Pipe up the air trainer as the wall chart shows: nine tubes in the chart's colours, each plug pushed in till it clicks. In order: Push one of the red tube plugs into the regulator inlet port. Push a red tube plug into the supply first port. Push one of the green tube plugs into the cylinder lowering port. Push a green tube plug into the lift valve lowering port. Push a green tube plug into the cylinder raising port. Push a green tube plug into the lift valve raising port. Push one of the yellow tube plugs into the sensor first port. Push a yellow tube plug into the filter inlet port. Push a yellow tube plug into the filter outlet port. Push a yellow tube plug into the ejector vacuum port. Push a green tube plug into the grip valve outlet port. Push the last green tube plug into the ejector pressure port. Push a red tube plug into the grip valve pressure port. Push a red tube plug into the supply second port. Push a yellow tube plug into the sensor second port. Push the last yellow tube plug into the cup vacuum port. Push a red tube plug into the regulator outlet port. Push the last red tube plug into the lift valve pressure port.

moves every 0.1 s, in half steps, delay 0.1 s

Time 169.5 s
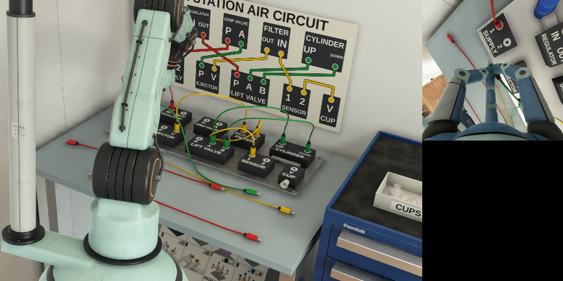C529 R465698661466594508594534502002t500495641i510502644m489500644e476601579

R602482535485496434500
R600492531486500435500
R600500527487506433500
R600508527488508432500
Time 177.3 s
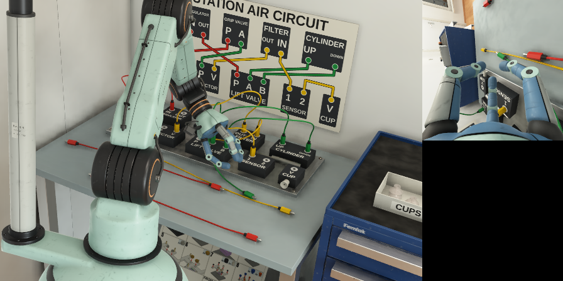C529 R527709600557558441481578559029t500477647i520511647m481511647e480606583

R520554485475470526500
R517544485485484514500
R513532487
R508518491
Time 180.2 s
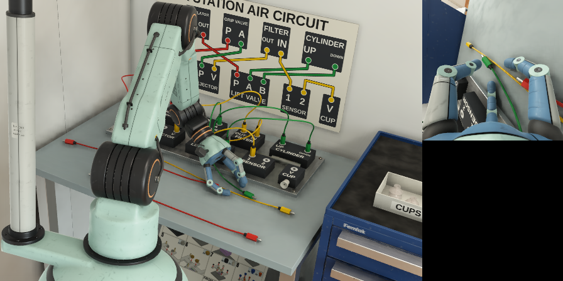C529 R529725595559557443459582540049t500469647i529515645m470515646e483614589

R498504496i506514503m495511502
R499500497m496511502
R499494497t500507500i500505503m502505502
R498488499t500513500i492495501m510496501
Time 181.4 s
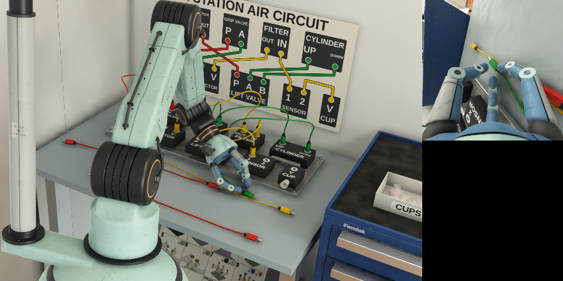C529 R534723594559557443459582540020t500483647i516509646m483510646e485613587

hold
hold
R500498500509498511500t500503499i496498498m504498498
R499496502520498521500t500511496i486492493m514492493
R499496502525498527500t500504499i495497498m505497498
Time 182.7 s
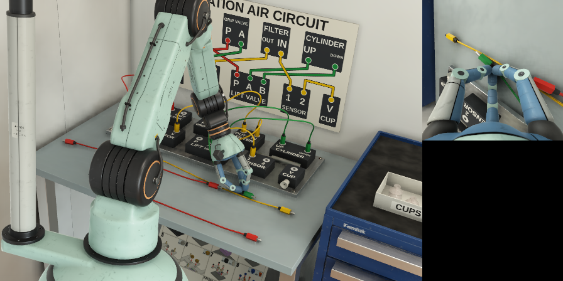C529 R533727595542583462439556556003t500489645i508504645m492505645e489602576

R502502494t500474501i520512501
R503502492t500484500i520512501m481512501
R503502492t500496500i517512502m484511502
R504504491i515511502m485511502
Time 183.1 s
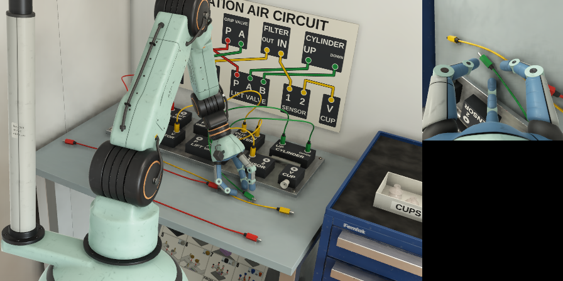C529 R533726594542583463439556556042t500464646i524512644m477511644e489601576

R504504491i513511502m487510502
R504504491i511510503m488510503
R504506491i510510503
R504506491i508509503m492508503
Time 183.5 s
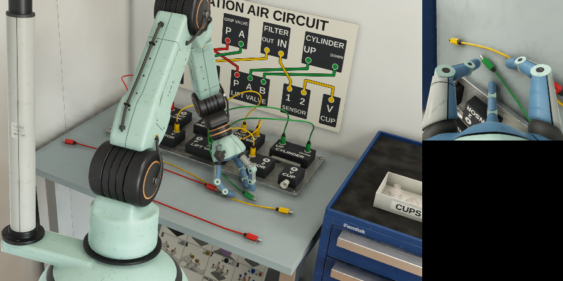C529 R534725592542583463439556556053t500467647i531517645m470517645e489600574

R505506489i508508504m493507504
R505508489i507507504
R505508489m495506504
R506508487i506506503m496505503
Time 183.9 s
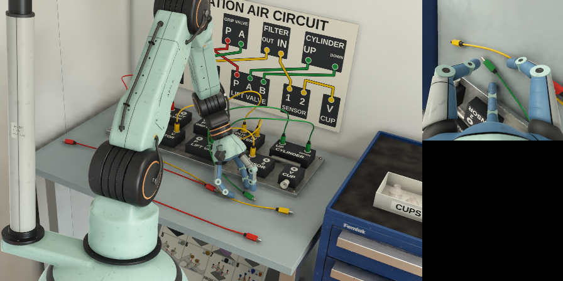C529 R534725591542583463439556556055t500467647i531518646m467518646e489599573

R507508486i505505503m498505503
R505500489m499504502
R503492492497502498500t500506500i498499501m504500501
R499488502488502489500t500511500i488492499m513492499
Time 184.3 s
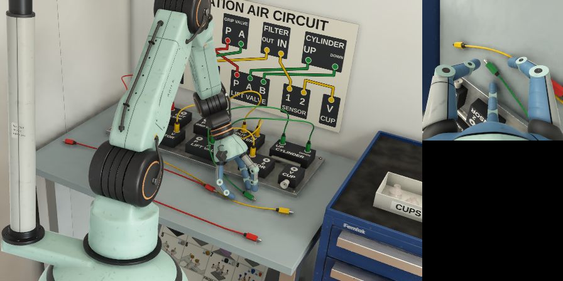C529 R535723589542583463439556556059t500468647i534521649m466521649e489598572

R495488511480500479500i486490498m514490498
R493494517476500474500t500503499i491493497m509493497
R496500517477500477500t500512496i482489492m518489492
R497504512480500479500t500504499i494496498m506496498
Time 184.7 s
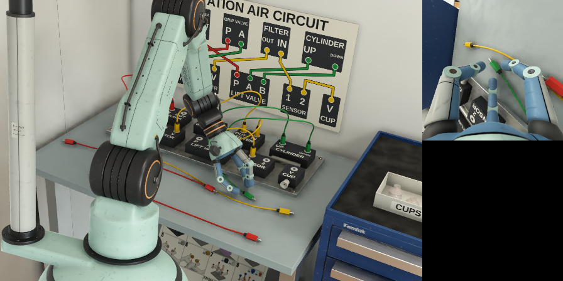C529 R534722592553570452449571548033t500476646i521512646m479512647e487603578

R496506509484500482500t500511496i487493494m513492494
R498506506489500488500t500496502i504503503m496502503
R499504504495498494500t500495502i506503503m494503503
Rm492505504
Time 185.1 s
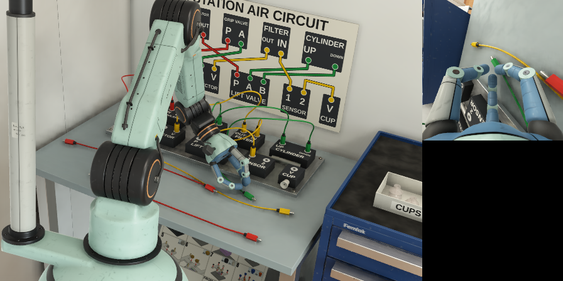C529 R534722594560558445457581540015t500483644i513508643m488507644e485611586

R500500500498500499500
hold
hold
R506506492500506500500
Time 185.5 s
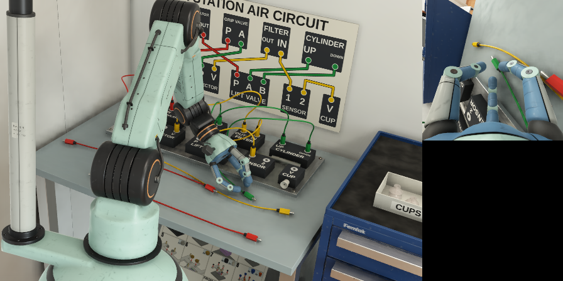C529 R534722594561557445458582539027t500478646i519510646m481511646e485611586

R511510483502512501500
R513514485502510501500
R511514488502508501500
R506512492
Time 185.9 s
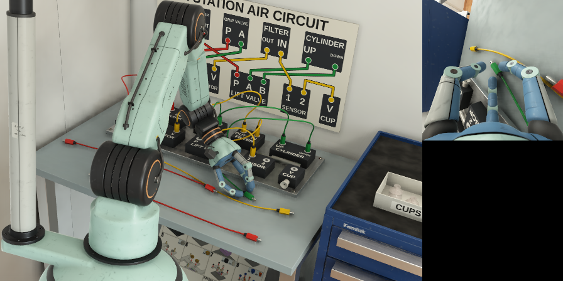C529 R536725591557558442460581542028t500478646i519510646m481511646e487613587

R503512495t500504500i496498500m504498500
R501512498
R500512500t500504500
Rt500504501i496500501m504500501
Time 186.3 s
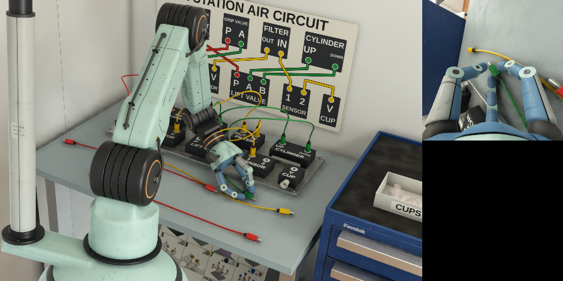C529 R536727590556558441461581543018t500482646i516506646m485506646e488615588

Rt500504500i496501501
Rt500505498i493500498m507500498
Rt500512493i484495491m515495491
Rt500518489i475489483m525489483
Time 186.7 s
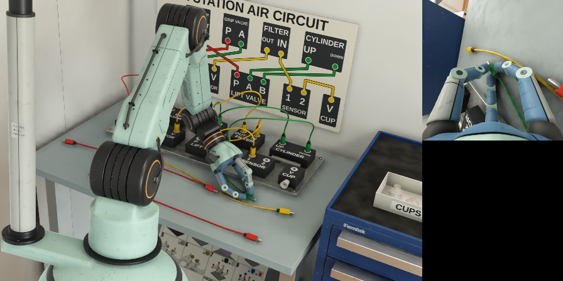C529 R536727590556558441460581543012t500486646i513504646m487504646e488615588

Rt500519488i472488479m528488479
Rt500513492m526491482
hold
hold
hold
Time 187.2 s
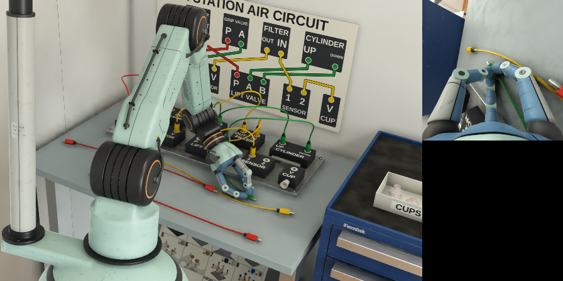C529 R536727590556558441460581543002t500494641i511501643m489501643e489615588

R500486500i474491481
R499466502
R494442505509506494500
R486426510522514486500
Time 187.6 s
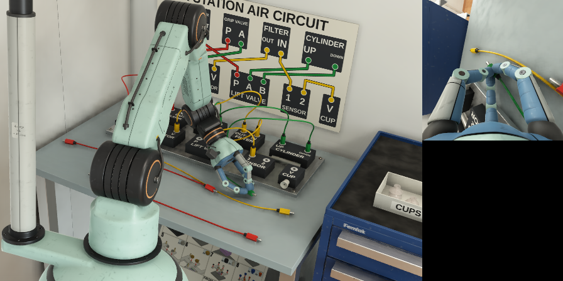C529 R536722590556559441461581544002t500494641i511501644m489501644e488612586

R480428515533522479500
R473438522543530476500
R464448531547532474500
R458454537549532475500
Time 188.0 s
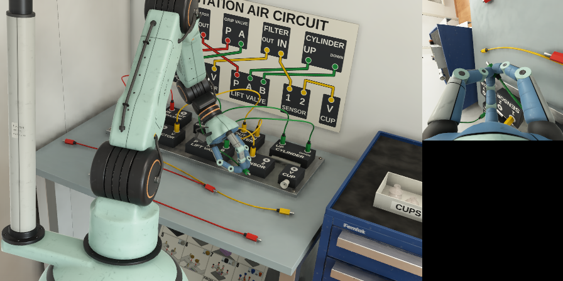C529 R531708594556566449483569570002t500495641i511501644m489501644e483600576

R456460543549530475500
R453466548550528476500
R447470556552528480500
R443474563553528483500
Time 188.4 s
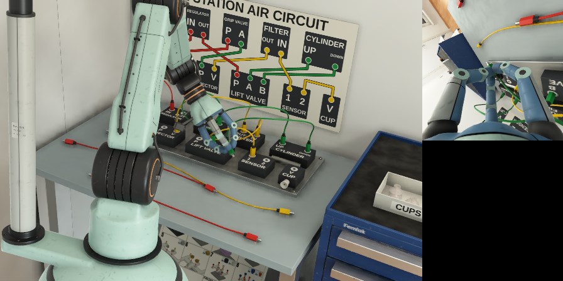C529 R521699605558572463512538592002t500495641i511501644m489501644e476593569

R439476568553526486500
R437480571553524486500
R435484574556526489500
R430488578557526491500
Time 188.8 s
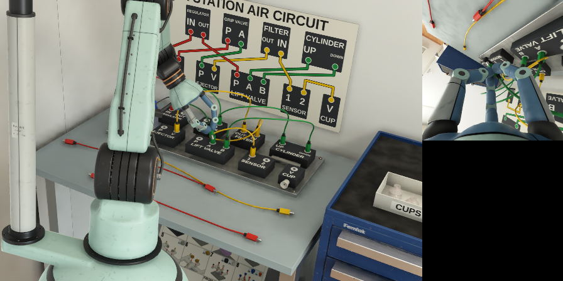C529 R505694623561578485535490593002t500495641i511501644m489501644e469590566

R430492581558524493500
R428496584558524496500
R427502586558524501500
R428508589559524502500
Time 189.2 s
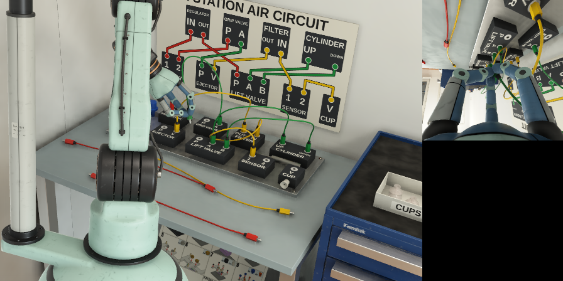C529 R489693641563578507550453572002t500495641i511501644m489501644e462592569

R430520588558524503500
R437532583554522506500
R452548567543516505500
R470558547529510503500
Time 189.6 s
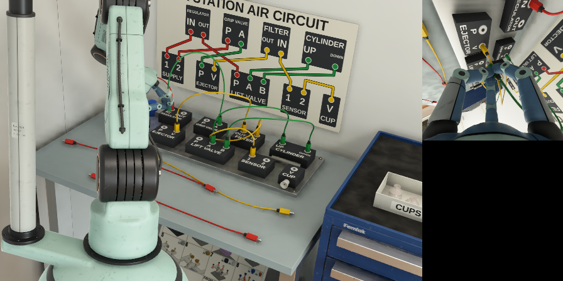C529 R476698658563574524561434543002t500495641i511501644m489501644e457598576

R488554525
R497538508
R501522498
R501512498
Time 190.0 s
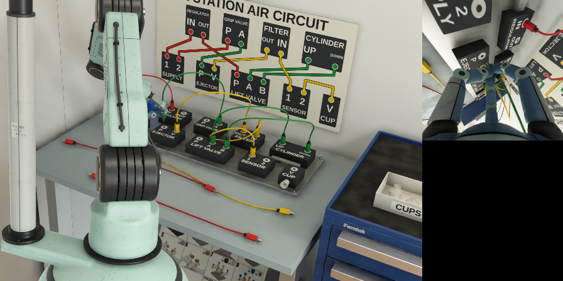C529 R473707663563572529563431535002t500495641i511501644m489501644e453605582

R503506499
hold
hold
hold
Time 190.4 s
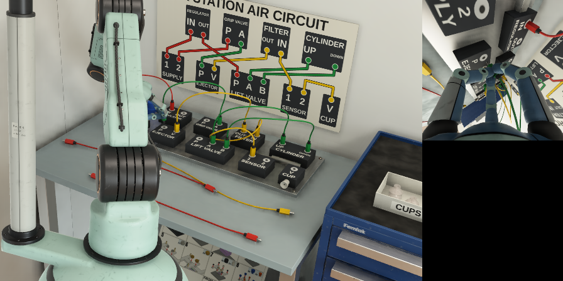C529 R473709663563572529563431535002t500495641i511501644m489501644e453605583

hold
hold
hold
hold
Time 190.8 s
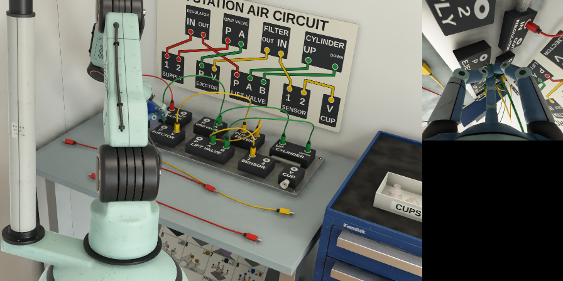C529 R473709663563572529563431535002t500495641i511501644m489501644e453605583

R500502500502500501500
R500508500502502501500
R500514500502502501500
R500514500502502501500
R500512500
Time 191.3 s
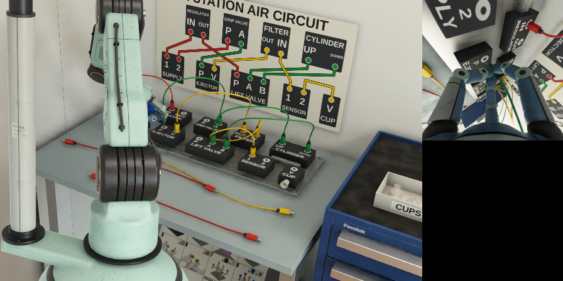C529 R473710663563572529564431534002t500495641i511501644m489501644e453606584

R500510500
R500510500
R500508500
Rm526490481
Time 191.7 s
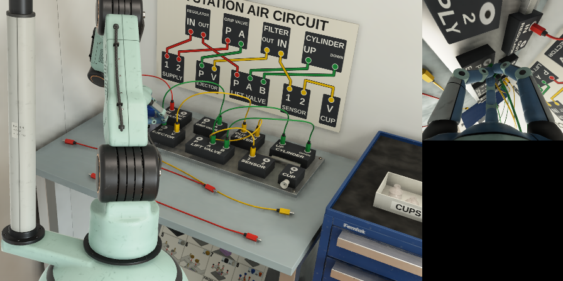C529 R473713663563572529564431533002t500495641i511502644m489502644e453608585

hold
hold
hold
R500508500
R500512500
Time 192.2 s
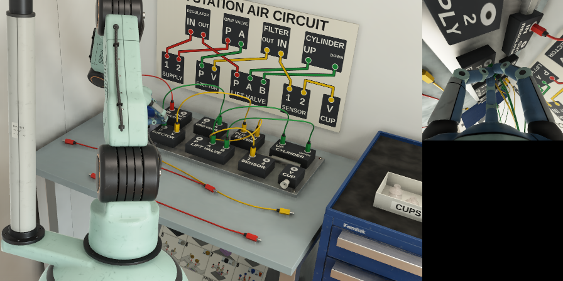C529 R473713663563572530564431533002t500495641i511502644m489502644e453608585

R500516500
R498518499
R498520499
R500520500
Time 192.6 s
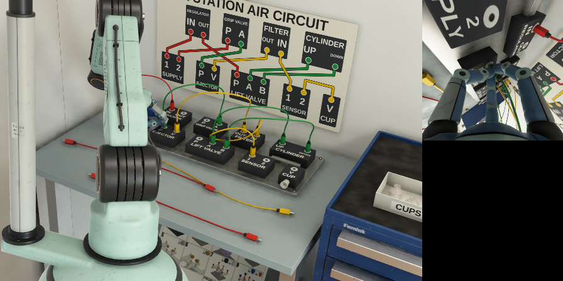C529 R473715663563572530564430532001t500497640i511503644m489503644e452609586

R500516500
hold
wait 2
R498502499t500506496i477489483m523490483
R498496499t500496501i489496493m512496493
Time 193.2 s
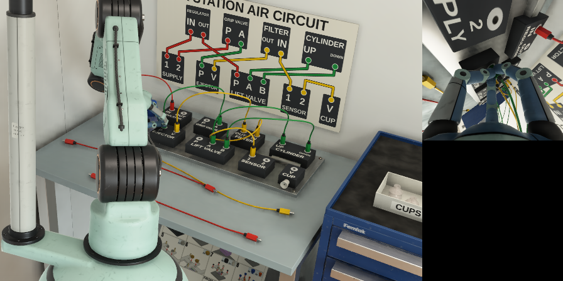C529 R473716663563572530564430533001t500497640i510504644m489503644e452609586

R498492499t500485506i503504501m497505501
R498490499t500482507i509508503m492508503
Ri510510503m490510503
R500496500i509508503m491509503
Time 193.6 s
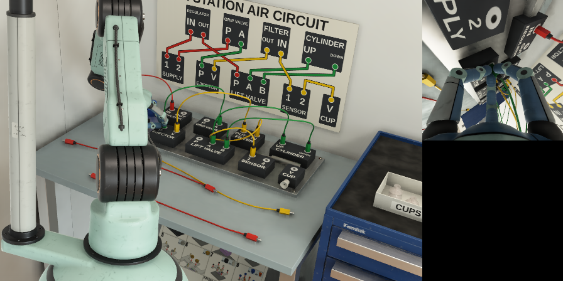C529 R473714662563572530564431533017t500483645i515507645m486507645e453608585

Rt500495501i503503501m496504501
Rt500495501m500501500
R498500499t500495501i499499499m501499499
R491490496t500494502i499499500
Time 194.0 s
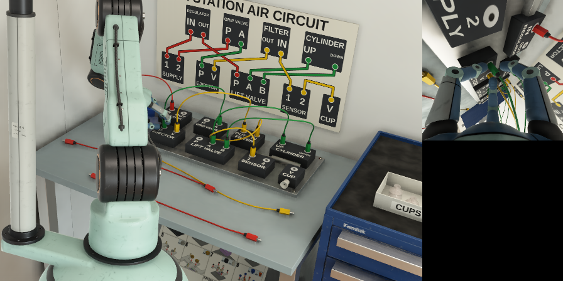C529 R473714662563572529564431533028t500480646i520512647m480512647e453608585

R478476490m501499500
R457452481t500498500
R439432473501500503500t500502500
R428436468494502520500t500502499
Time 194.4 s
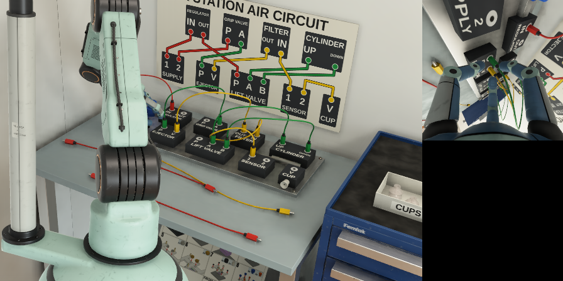C529 R466706659562572530565431533030t500476647i519511647m481511647e451604582

R427452465486506539500t500502500
R435476471484508552500
R445496477485508558500
R454508483487510561500
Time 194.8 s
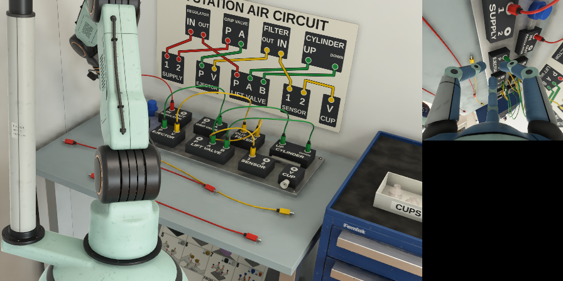C529 R451699652539590520583456535028t500478647i519511647m481511647e452595572

R457512485489512563500
R462514489490514561500
R463516490491518559500
R465518491493520556500
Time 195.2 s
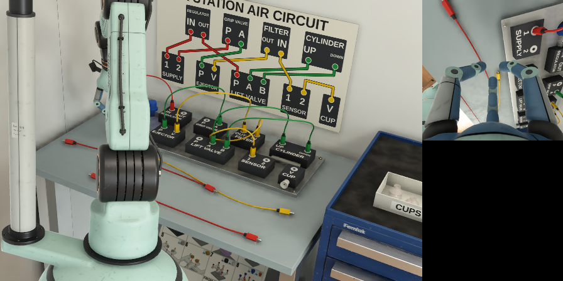C529 R439702647493599510596504527028t500478647i519511647m481511647e460593570

R466518494492520555500
R467520495492522555500
R469520496493524553500
R469522496493526553500
